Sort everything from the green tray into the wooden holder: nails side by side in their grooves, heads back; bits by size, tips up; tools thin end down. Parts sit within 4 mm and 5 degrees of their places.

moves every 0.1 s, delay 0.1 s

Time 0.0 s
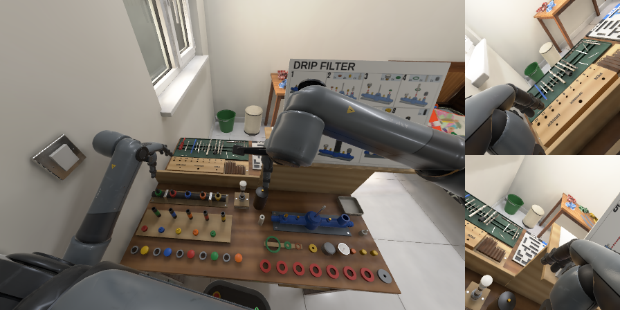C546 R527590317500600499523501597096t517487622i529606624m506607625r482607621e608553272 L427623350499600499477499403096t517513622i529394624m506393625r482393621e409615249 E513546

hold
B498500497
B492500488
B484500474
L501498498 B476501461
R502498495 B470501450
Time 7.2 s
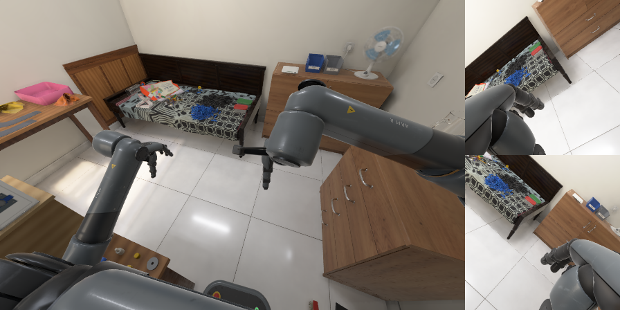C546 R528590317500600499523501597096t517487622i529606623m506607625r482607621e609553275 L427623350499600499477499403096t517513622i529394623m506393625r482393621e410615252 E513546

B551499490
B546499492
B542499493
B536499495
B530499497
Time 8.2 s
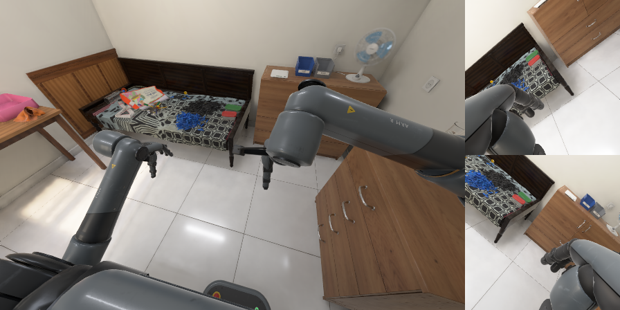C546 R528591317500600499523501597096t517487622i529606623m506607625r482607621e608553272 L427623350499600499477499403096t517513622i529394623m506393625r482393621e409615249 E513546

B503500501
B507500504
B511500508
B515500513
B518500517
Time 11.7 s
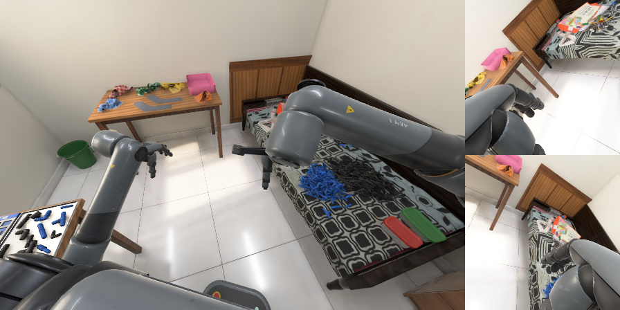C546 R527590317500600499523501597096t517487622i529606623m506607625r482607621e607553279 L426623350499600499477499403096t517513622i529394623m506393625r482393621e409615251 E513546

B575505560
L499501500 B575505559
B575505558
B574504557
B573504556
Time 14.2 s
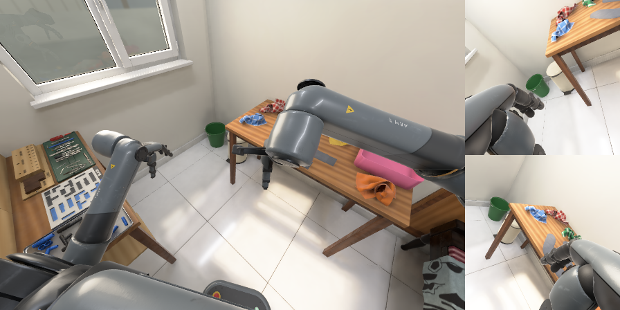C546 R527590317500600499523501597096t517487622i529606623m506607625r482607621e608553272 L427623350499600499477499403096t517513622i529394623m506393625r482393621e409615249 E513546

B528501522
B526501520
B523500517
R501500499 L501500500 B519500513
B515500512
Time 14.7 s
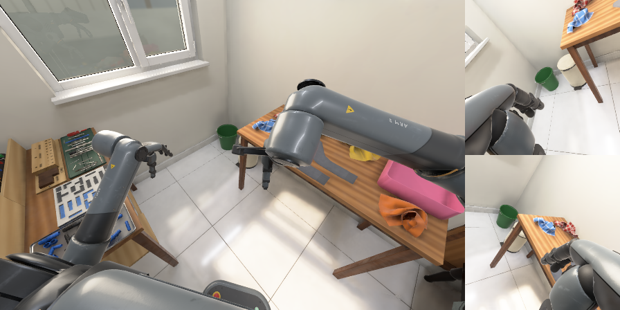C546 R527590317500600499523501597096t517487622i529606623m506607625r482607621e608553272 L427623350499600499477499403096t517513622i529394623m506393625r482393621e409615249 E513546

B512500512
B509500509
B506500506
hold
hold
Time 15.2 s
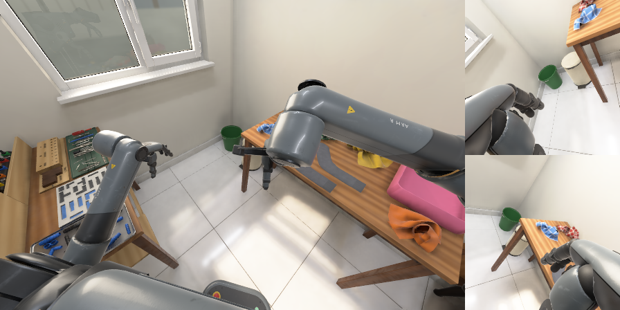C546 R528591317500600499523501597096t517487622i529606623m506607625r482607621e608553272 L427623350499600499477499403096t517513622i529394623m506393625r482393621e409615249 E513546

hold
R500499499
hold
hold
hold
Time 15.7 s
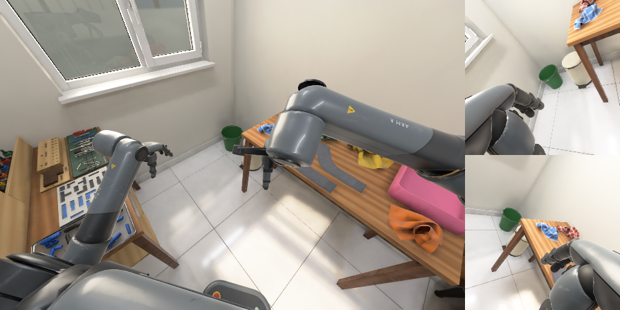C546 R528590317500600499523501597096t517487622i529606623m506607625r482607621e608553272 L427623350499600500477499403096t517513622i529394623m506393625r482393621e409615249 E513546

hold
hold
Lm500505500r500501500
Lm500529496r502518501
Lm500553478r504547491
Li500501500m500553461r505563462
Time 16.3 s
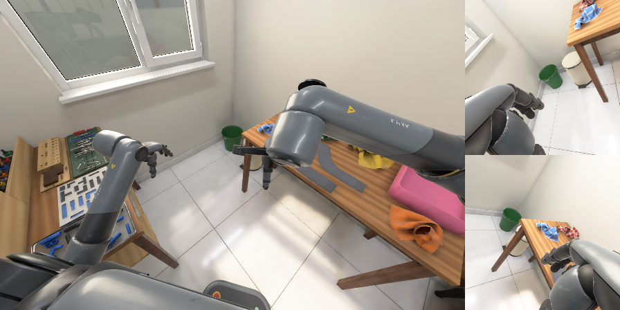C546 R528590317500600499523501597096t517487622i529606623m506607625r482607621e608553272 L427623350499600499477499403096t517513622i529394623m506402624r482397622e409615249 E513546

Lm500533456r503546446
Lr501520457
Lm500503487
Lm500501496r500500494
Rt500502501i500498501m500498500r500498500 Lt500498501i499506502r500500498
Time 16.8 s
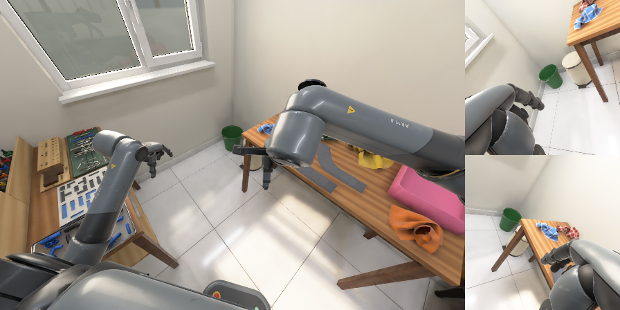C546 R528590317500600499523501597096t517487622i529606623m506607625r482607621e608553272 L427623350499600499477499403071t517513622i529395624m506456576r487460569e409615249 E513546

R498502499499502502500t500507502i499493501m500492500r501492500 L501499500t500493502i499513502
R495506497498504505500t500511501i499489501m500488500r501488500 L502498500t500489502i499516501
R493511495496507510500t500510501i499489500m500488500r501489500 L504497500500501499500t500490501
R492514493494510515500t500512500i499489500m500488500r501488500 L507497502500502499500t500488500i499509499
R491517491492514519500t500512500i499488500m500488500r501488500 L510496503500503499500t500490500i499511500
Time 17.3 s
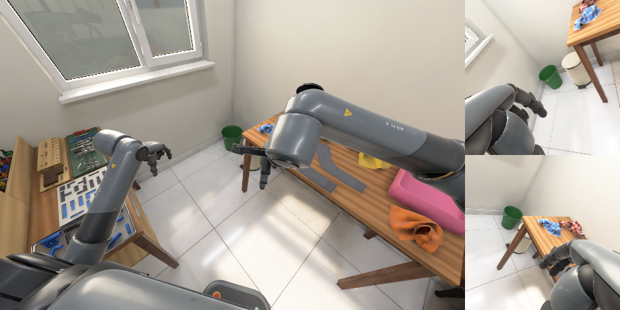C546 R525593316492600496528506596082t517498624i528595625m506596625r483596621e608556272 L428622350500600499477499403053t517503624i527411625m506456575r487460567e409615249 E513546

R490520489490517522500t500512500i499488500m500488500r501488500 L512495503500503499500t500489500i499512500
R489519488488520523500t500512500i499488500m500488500r501488500 L512495504501503499500t500489500i499512500
R489517488487521522500t500511500i499488500m500488500r501488500 L511495504501503499500t500490500i499512500
R489515489487521521500t500510500i499490500m500489500r501489500 L511495503500503499500t500491500i499512500
R490514489487521520500t500509500i500495500m500495500r500495500 L512495503500503499500t500492500i499510500
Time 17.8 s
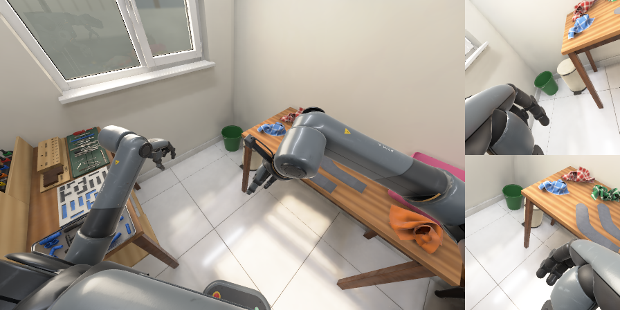C546 R518602310451586487549539578046t517515624i526577625m506578625r485577621e611570266 L434620352502600500471501404029t517487624i526428625m506456575r487460567e410615253 E513546

R492513489486522519500t500502500i500497500m500496500r500497500 L512495502500503499500t500492500
R493512489485522518500t500503500e500527482 L512495502500503499500t500490500
R493511490484522517500i500498500 L513495502500503499500t500495500
R494510491484523517500t500508498i500495499m500497499r500499500 L512496502500503499500t500494499i499508498m500500499r500500499
R495509492483523516500t500501500i500499500m500499500 L512496502499503499500t500498500i500501500m500501500r500500499
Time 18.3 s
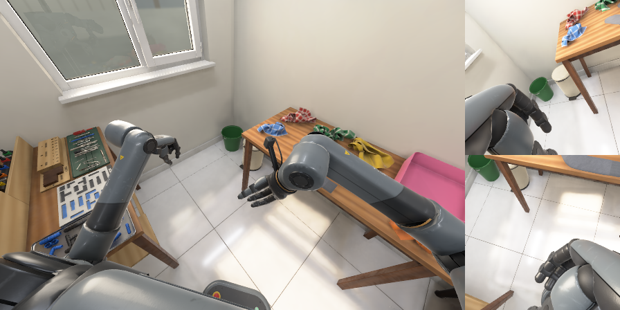C546 R512608304420560495554575539032t517522624i526570625m506570625r485571621e611584256 L441617353503600500466501406011t517475624i525437625m506456575r487460567e411615257 E513546

R496509492482522515500i500501500m500501500 L512496501499503499500t500498500i500501500m500501500
R497509492482523514500 L513495501500503500500t501490498i500506498m500500499r500500499
R497509492482523514500t500499500m500501500 L513495501500504500500t499497500i500498500m500499500r500500501
R498508492481522514500 L512495501499504499500t499499500r500500501
R499508493480522513500 L512496500499503499500m500500501
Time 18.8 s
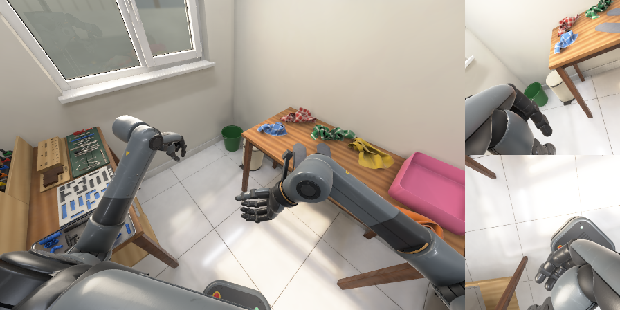C546 R509612301409537517536593489031t517523624i526570625m506570625r485570621e611595245 L447615354504600499460500408001t517467623i524444623m506456574r487460566e412614262 E513546

R500508493480522512500e494517476 L513496500499503499500t500501500i500497501
R500507493479522512500 L513496500499503500500
R501508493479522512500 L512496499499503500500
R501508493478521511500 L512496498499503500500
R502508492478521511500 L513496499498503499500
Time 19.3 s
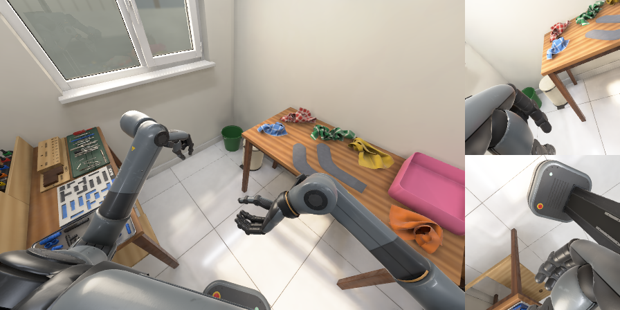C546 R509616298413528541504586449031t517523623i526570625m506570624r485570621e608604232 L454613354505600496455499411006t517469623i525438625m506456575r487460567e413614266 E513546

R502508493478521511500 L513496499498503500500
R503508492477520510500 L513497498498504500500
R503508492476520510500 L513497497498504500500
R503508492476520510500 L512497496498503500500
R504508492476520510500 L512497496498503500500
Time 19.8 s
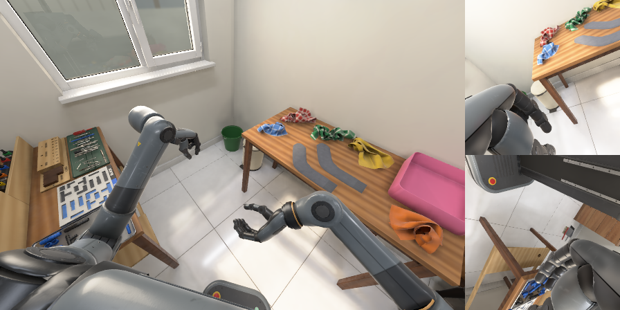C546 R511620295428534560463554424031t517523623i526570625m506570624r485570621e605608219 L461611353505600493449496414006t517469623i525437625m506456575r487460567e415613270 E513546

R504508491476519510500e491506474 L512498496497503501500
R504508491476519510500 L511498496497503501500
R504508492476518510500 L511498495497503501500
R504507492475518510500 L510499494496503501500
R504507491475518510500 L509499494496502502500
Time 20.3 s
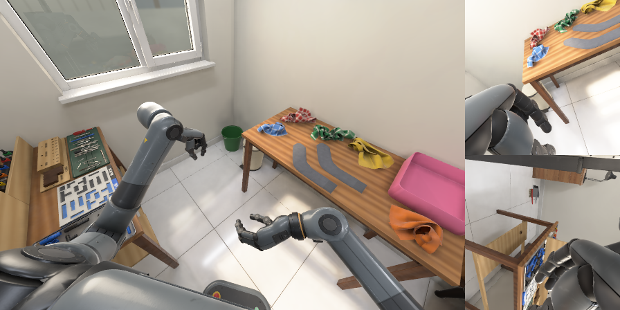C546 R514626290444553563427504432031t517523623i526570625m506570624r485570621e601611206 L468610350503599487444491418006t517469623i525437625m506456575r487460567e417612274 E513546

R504507491475518510500 L509500493495502502500e498495508
R505507491475518510500 L507500493495502502500e494492507
R505507491475518511500 L505500493495501502500e493492506
R505507491475517511500 L504501493495500502500e494492506
R505507491475517511500 L502501493495500503500e494493506
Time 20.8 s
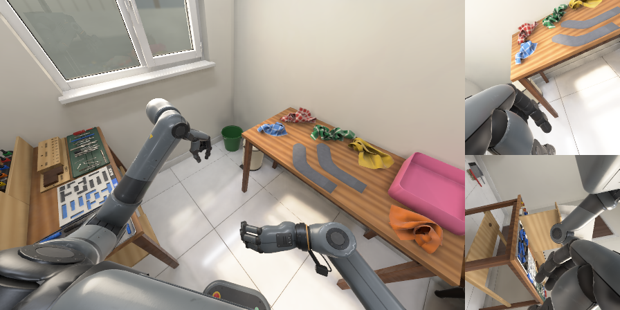C546 R517631284452572551412463470031t517523623i526570625m506570624r485570621e597610193 L472610346498598478442481421006t517469623i525437625m506456575r487460567e416609278 E513546

R506506491475517511500 L501501493495499503500e494492505
R506506491475517511500 L499501493495499503500e493492504
R506506491475517511500 L498501493495499502500e492492504
R506506492475517512500 L497501494495498502500e492492504
R507506492475517512500 L496501494495497503500e493492503
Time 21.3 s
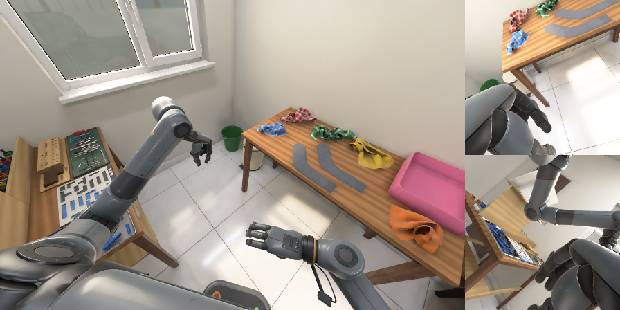C546 R520634279449580531420443516031t517523623i526570625m506570624r485570621e593607182 L472610342494595470444472422006t517469623i525437625m506456575r487460567e412604281 E513546

R508507492475517512500 L495501494495497503500e493491502
R508507492476517512500 L495500495495497503500e492492502
R508507491476517512500 L495500496496497502500e492492502
R509507491476517513500 L494500496496497502500e492492501
R510507492476517513500 L494500496496497502500e492492500
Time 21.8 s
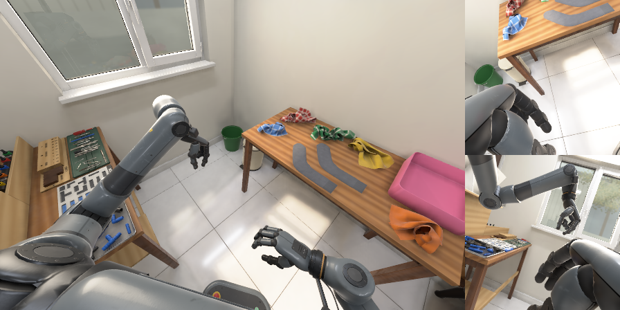C546 R524638274436576510450449570031t517523623i526570625m506570624r485570621e589602171 L469611339491591460450461422006t517469623i525437625m506456575r487460567e407600282 E513546

R510508492477518513500 L494500496497497502500e491491500
R511509492477518513500 L494500496497496502500e491491500
R512509491477518513500 L493500496496496502500e492491500
R513509491477519513500 L493499497496496502500e492491500
R513509491479518513500 L493499497497496502500e492491500
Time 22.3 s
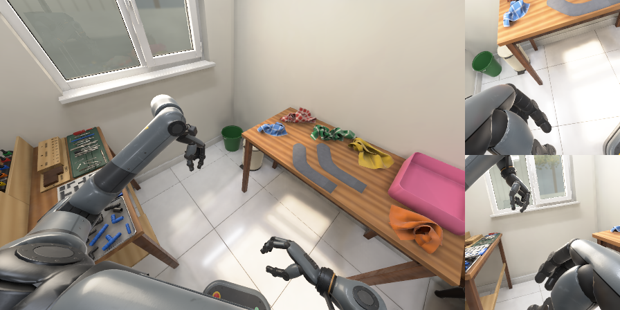C546 R529642269420561504489480597031t517523623i526570625m506570624r485570621e587595162 L466611336490588453457454422006t517469623i525437625m506456575r487460567e403595282 E513546

R512509491480517512500 L493499497497496502500e491491499
R511508491483515510500 L494499497498497501500e492491499
R509506493487512508500 L496499498498497501500e493491499
R506504496492508505500 L497500499e493491500
R503503497495505503500e505494499 L498500499e494492500
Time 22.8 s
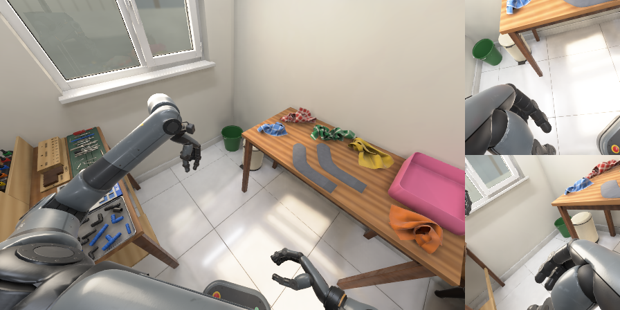C546 R535646264411545511520515597031t517523623i526570625m506570624r485570621e585587156 L462610335491585448464449422006t517469623i525437625m506456575r487460567e399590282 E513546

Le497495500
hold
R500500500
hold
L500500500
R500504500e501504500 L500504500e500504501
